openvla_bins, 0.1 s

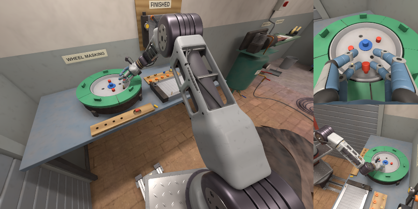R -243 -187 747, -81 48 34, -13 -71 69, 34, tips 18 -25 147, 18 25 147, -18 17 147, -18 -17 147. Base. Camera 551, 0 -69 -72

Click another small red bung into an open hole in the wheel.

131 130 130 128 128 128 68 128 128 128 128 128 128 128 128 128 128 128 128 128 128 128
